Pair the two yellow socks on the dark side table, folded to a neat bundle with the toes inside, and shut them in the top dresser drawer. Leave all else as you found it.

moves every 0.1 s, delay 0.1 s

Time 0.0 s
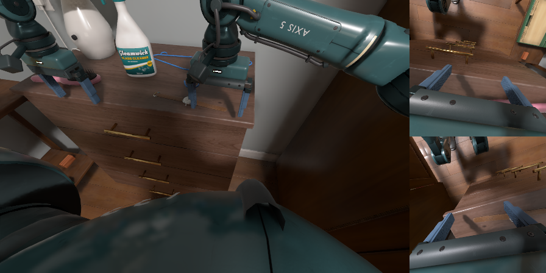C550 R508566329500600500404500528110e574526296 L408570348499600500404499527110e375512280 E515551

hold
E509497
E532489
E565478
E597467
E622458
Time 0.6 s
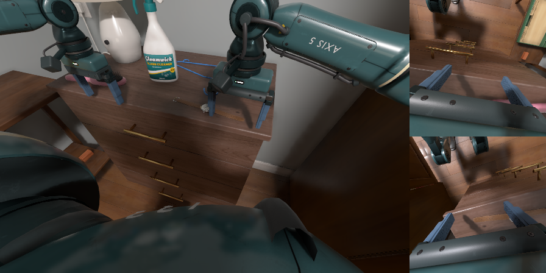C547 R524567325500600500410500544110e583527282 L429571360499600500410499543110e385513299 E525548

E634454
E632455
E617460
E589470
E553482
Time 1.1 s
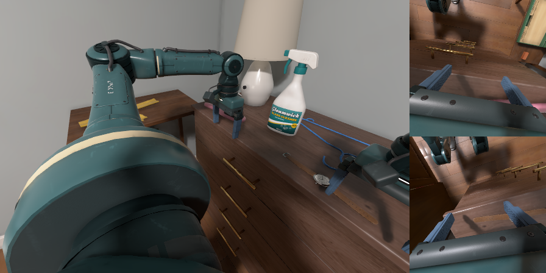C533 R577571285500600500458500591110e596532214 L526576372499600501457499590110e453518353 E564534

hold
hold
hold
hold
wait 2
L489498493e488507499
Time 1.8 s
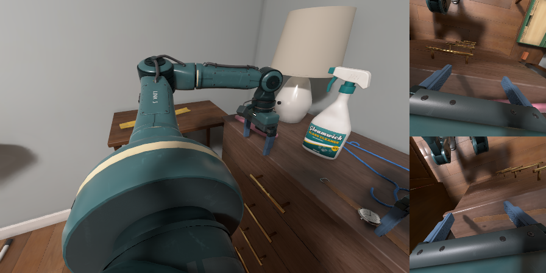C531 R584572273500600500470500595110e593533201 L544577367499600501469499595110e470519357 E572532

L479496486e477504495
L473495482e472495490
L469494480e469486484
L467495479e470482480
L468495481
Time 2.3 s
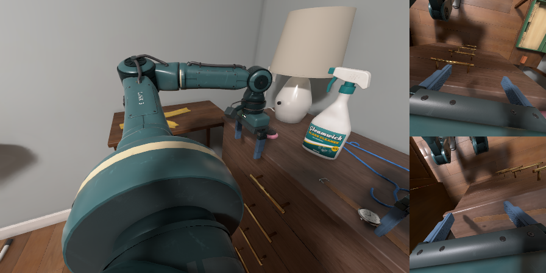C531 R584572273499600500470500595110e593533201 L533575360500600501469499595110e458517353 E572532

L479497487
L492499495
hold
hold
hold
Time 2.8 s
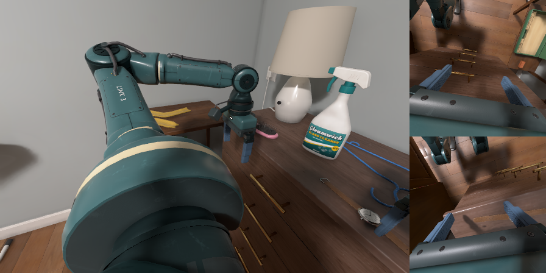C531 R584572273499600500470500595110e593533201 L523573354500600501469499595110e449512346 E572532

L500500500 B500501501
B501504504
B502507508
B503511513
B504514517
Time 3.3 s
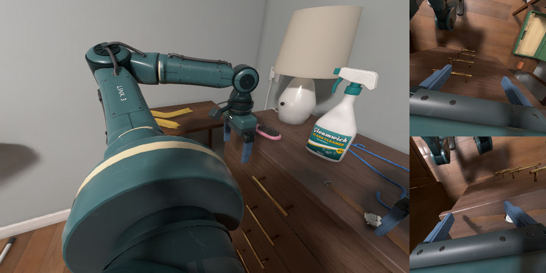C531 R584572273500600500470500595110e593533200 L523573354500600501469499595110e450512346 E572532

B505517520
B506520523
B507523526
B508525530
B508528533
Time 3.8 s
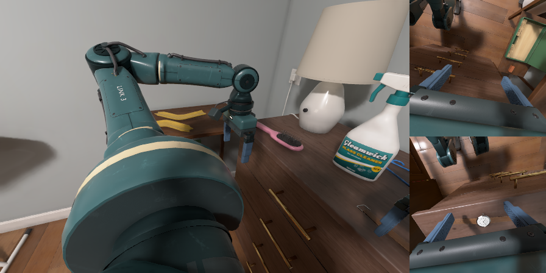C531 R584572273500600500470500595110e593533198 L523573354500600501469499595110e451512345 E572532

B508531535
B509533538
B509534540
B510535541
B510536542
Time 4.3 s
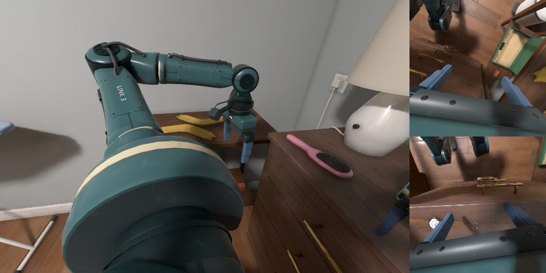C531 R584572273499600500470500595110e593533197 L523573354500600501469499595110e451512345 E572532

B510538544
B510539545
B510538545
B510538545
B510538544
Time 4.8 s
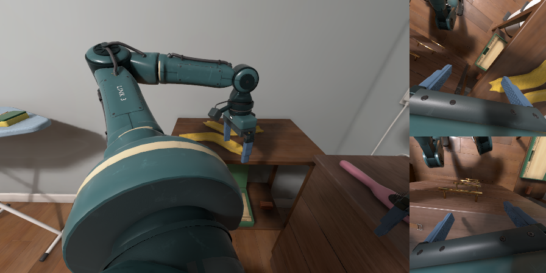C531 R584572273499600500470500595110e593533197 L523573354500600501469499595110e451512345 E572532

B510538544
B510537543
B510536541
B510534539
B509532538
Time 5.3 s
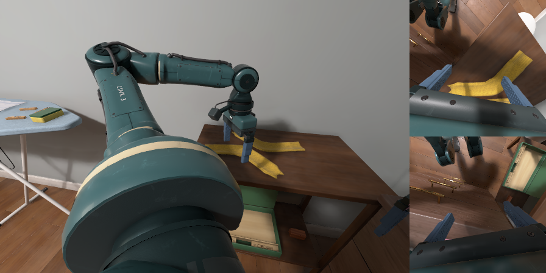C531 R584572273499600500470500595110e593533197 L523573354500600501469499595110e451512345 E572532

B508530536
B508528533
B507526530
B507523526
B506520523
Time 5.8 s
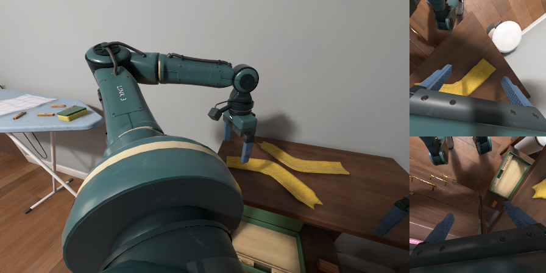C531 R584572273499600500470500595110e593533198 L523573354500600501469499595110e450512345 E572532

B505517520
B504514517
B503510513
B502507508
B501504504
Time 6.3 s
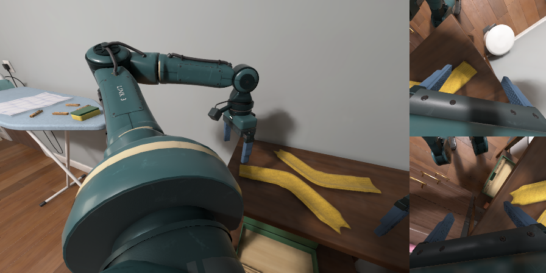C531 R584572273500600500470500595110e593533201 L524574354500600501469499595110e449512346 E572532

hold
hold
hold
hold
E499500
E485503
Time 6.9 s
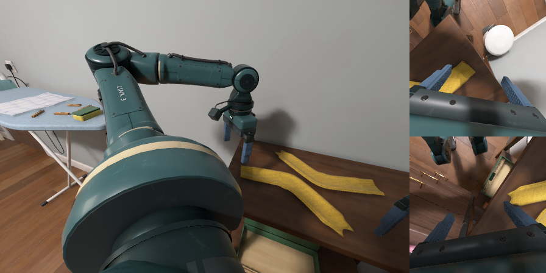C531 R584572273500600500470500595110e593533201 L523573354500600501469499595110e449512346 E572532

E456508
E422513
E395518
E381521
E385520
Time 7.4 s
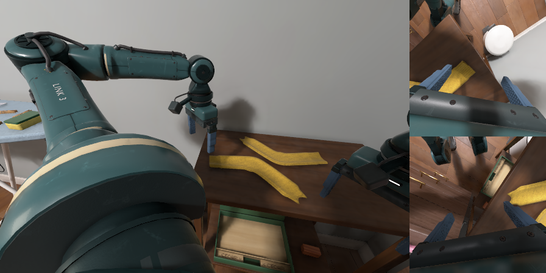C533 R568571296500600500445500584110e597532228 L488572357499600501444499583110e419511329 E556534

E407516
E441510
hold
hold
hold
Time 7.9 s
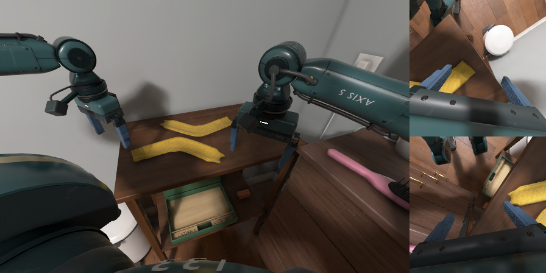C538 R531570320500600500414500551110e587530273 L432571340499600500413499549110e383509284 E529539

hold
hold
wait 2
Le496511502
Le493523505
Le493527507
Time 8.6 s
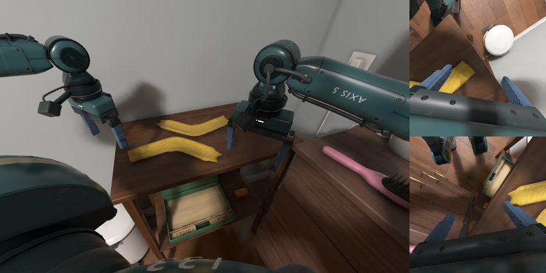C538 R530569321500600500413500550110e586530274 L431571339499600500412499548110e381511283 E529539

Le494526507
L500499501e496523507
Le497521506
Le498519506
Le499517506
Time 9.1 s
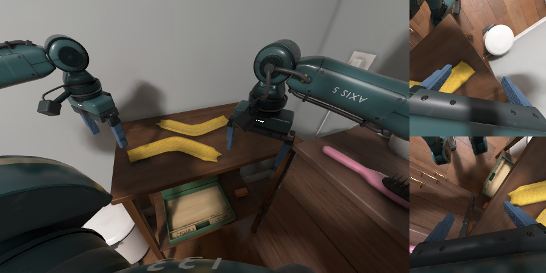C538 R530569321500600500413500550110e586530274 L431570339500600500412500548110e378524287 E529539

Le499514504
L500500500501500501500e500515505
Le500515505
hold
L500500500e501510505
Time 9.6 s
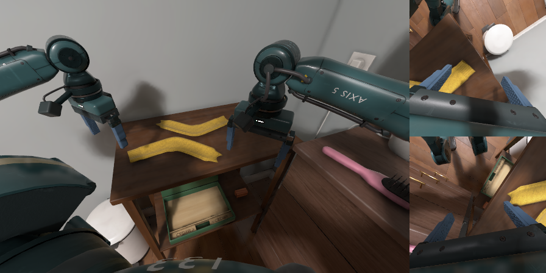C538 R530570321500600500413500550110e586530274 L431571339499600501412499548110e378533289 E529539

L500499500e501512505
Le501509505
Le501508504
Re500500500 Le501509503
hold
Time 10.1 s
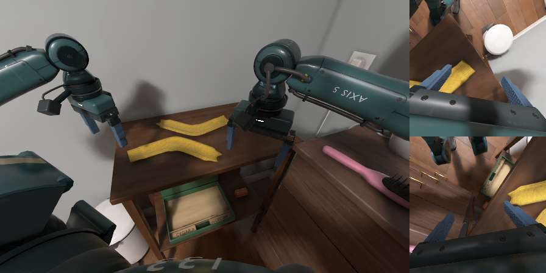C538 R530569321500600500413500550110e586530274 L431570339499600500412499548110e379537291 E529539

Re501499500 L500499501e501508503
R503500497 L503500503500501500480e504506508
R514498487e516490490 L518500512
R526495475e530486480 L533501520500501500500
R534493466 L543499526500502500500
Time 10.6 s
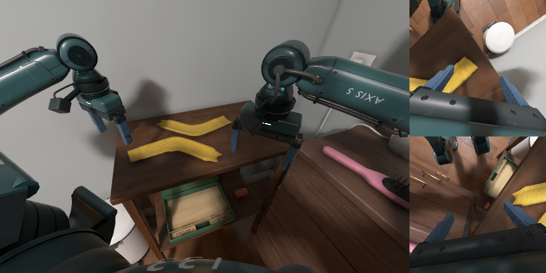C538 R533569318500600500413500549110e590528272 L434571342500600500413500549100e381540296 E529539

R537493461 L547500530500503500500
R539492460 L549501531500503500500
R540492461e537497460 L549501531500503500500e538485539
R540492460e533488454 L549501531501504499500
R540492459e531491450 L549501531501504499500
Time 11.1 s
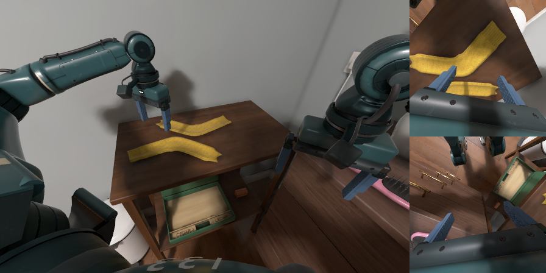C538 R554565295500600500413499549110e611526253 L463571359499600499416500554090e399532319 E529539

R539492460e527500450 L549502531500503500500
R538493461e523504449 L550502532501503499500
R535493465 L550503531501504499500
R527494472 L549503531501504499500
R515497485 L549504532501503499500
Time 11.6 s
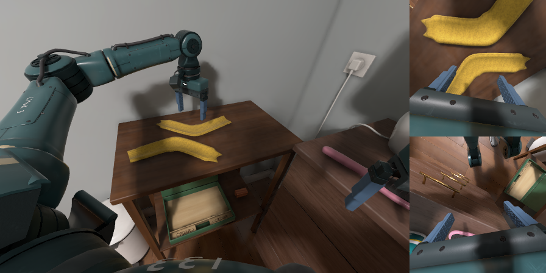C538 R574561274500600501413499550110e625525225 L490573376499600500419500559090e426527335 E529539

R505499496 L548506531501503499500
L545510529
L541513527500502500500
L534514523
L526512518
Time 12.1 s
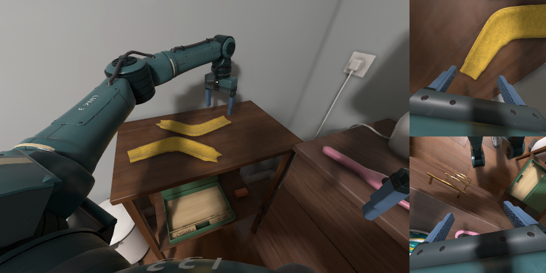C538 R576561272500600500413500549110e626526219 L515578391499600499422500563090e460529339 E529539

L519510513
L510506508
L503502503
hold
hold
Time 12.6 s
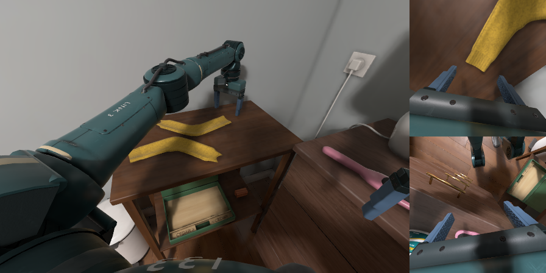C538 R576561272500600500413500549110e626526219 L522582395499600500422500563090e480532334 E529539

L495510495
L489519488500501500500
L488523487500502499500
L494521492
L499517498500500500460
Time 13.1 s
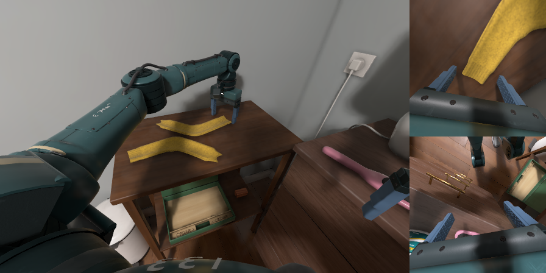C538 R576561272500600500413500549110e626526219 L518588392500600500423500564090e466535338 E529539

L500510500500500500460
L500504500500500500460
L498503501500500500460
L499503501500500500460
L500503500500500500490
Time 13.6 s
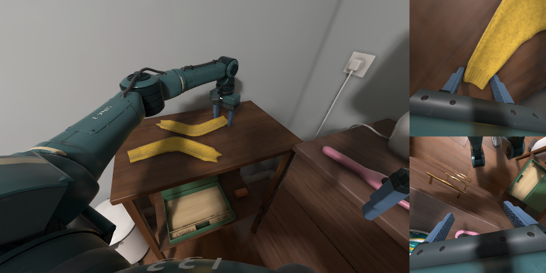C538 R576561272500600500413500549110e626526220 L518593391500600500423500564059e464537339 E529539

L502503499500500500490
L500503501500500501490
L500503501500500500490
L500503500500500500490
L500503500500500500490
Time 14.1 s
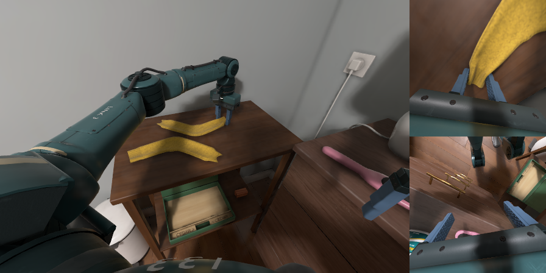C538 R576561272500600500413500549110e626526220 L518593391500600500423500564038e465537339 E529539

L500503500500500500490
L501503500500500500490
L500503501500500500490
L500503501500500500490
hold
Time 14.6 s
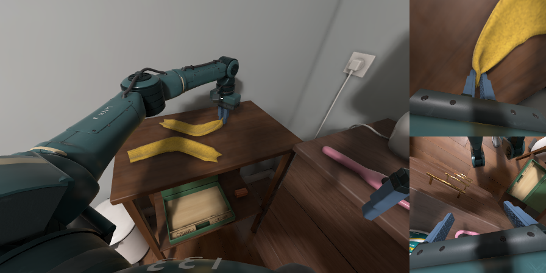C538 R576561272500600500413500549110e626526220 L518593391500600500423500564009e465537339 E529539

L500503500500500500497
hold
L500502500500500500503
L498489500
L496471499
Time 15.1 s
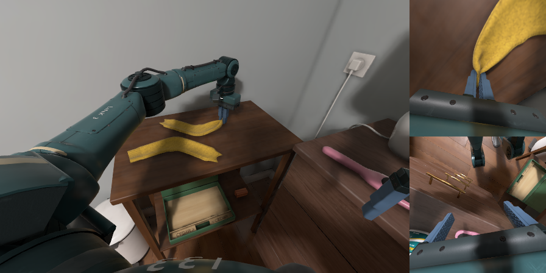C538 R576561272500600500413500549110e626526220 L518592391500600500423500564007e465537339 E529539

L493451498e493473499
L490443497
L486440496
L484441495
L480442494
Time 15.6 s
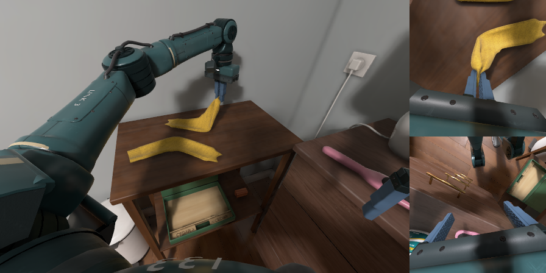C538 R576560272500600500413500549110e626526219 L513567390500600500423500564007e461525338 E529539

L475445493500501501500
L476454493500511501500e488476494
L481464494500524501500
L489472495500533501500
L497477495500537501500
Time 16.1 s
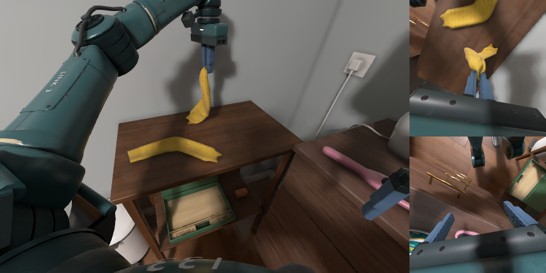C538 R576561272500600500413500549110e626526220 L501538387500600500441500581007e455512335 E529539

L505483493500538501500
L510487491500539500500
L513490490500539500500e509492497
L513492490500539501500e508491495
L513493489500539501500e508493496
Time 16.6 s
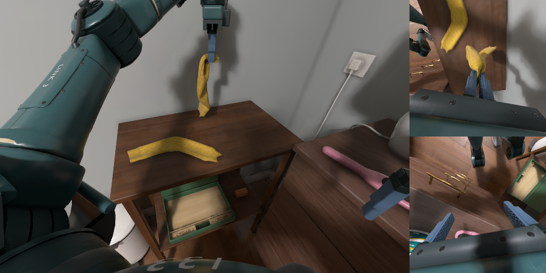C538 R576561272500600500413500549110e626526219 L505530382500600500511500599007e458508333 E529539

L513495489500539501500e506495497
L513496489500539500500e505495498
L513496490499539500500e506496497
L513497490499539500500e507497498
L514498489500539500500e506498498
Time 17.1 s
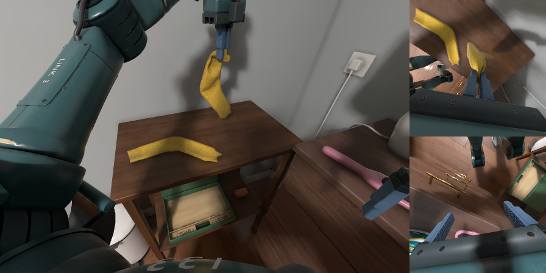C538 R576561272500600500413500549110e626526219 L512527376500600500576500565007e462505331 E529539

L514499488500539500500e505495497
L514500489500539501500e504493495
R500500500 L515501488500539500500e505492495
L515501487500539500500e506496497
L515501488500538500500e507500499
